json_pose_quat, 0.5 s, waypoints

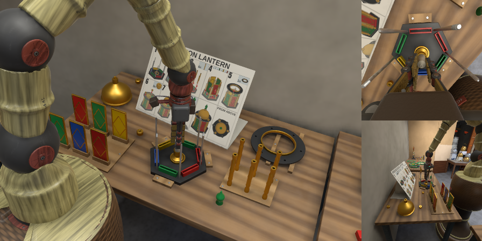R 489 -75 101, 0 1 -100, -77 -64 -1, 18. Base. Camera -234 -559 929, 64 42 -65, 58 -81 4
{"arm": {"position": [0.489, -0.075, 0.101], "rotation": [0.004, -0.906, 0.424, -0.001], "gripper": 0.018}, "base": [0.000, 0.000, 0.000]}

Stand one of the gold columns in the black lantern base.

{"arm": {"position": [0.489, -0.075, 0.100], "rotation": [0.003, -0.906, 0.424, 0.000], "gripper": 0.034}}
